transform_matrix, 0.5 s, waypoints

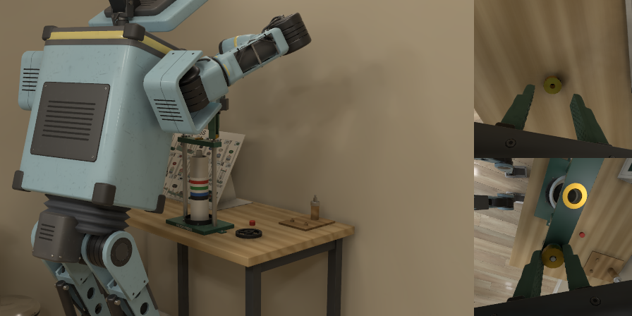R 347 -115 312, 0 0 -100, 95 30 0, 27. L 484 256 57, 0 0 -100, 71 -70 0, 49. Base. Camera -1302 -1256 570, 83 53 -16, 54 -84 0
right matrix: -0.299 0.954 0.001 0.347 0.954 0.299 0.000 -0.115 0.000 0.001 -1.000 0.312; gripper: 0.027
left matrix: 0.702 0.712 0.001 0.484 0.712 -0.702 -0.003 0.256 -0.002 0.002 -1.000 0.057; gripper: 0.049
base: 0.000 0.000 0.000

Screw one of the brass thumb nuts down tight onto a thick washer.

right matrix: -0.982 0.188 0.000 0.347 0.188 0.982 0.001 -0.116 0.000 0.001 -1.000 0.312; gripper: 0.037
